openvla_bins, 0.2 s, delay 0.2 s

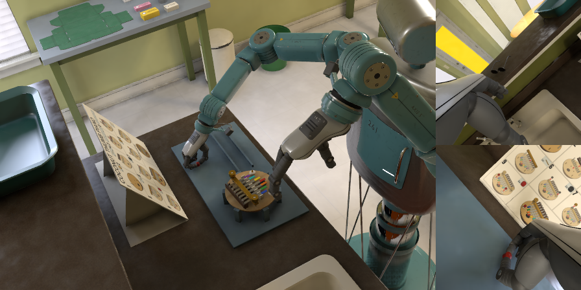R -71 72 1593, 12 72 69, -82 46 -34, 1, tips 18 34 106, 18 57 108, 6 43 71. L 151 55 812, 13 72 68, 89 -39 24, 96, tips 15 12 123, 21 -106 124, 4 -106 125. Base. Camera 1137, -13 -72 -68

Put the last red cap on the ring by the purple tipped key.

135 116 109 128 133 133 0 128 128 128 128 128 128 128 128 126 128 128 128 128 128 128 255 128 128 128 128 128 128 128 128 128 128 128 128
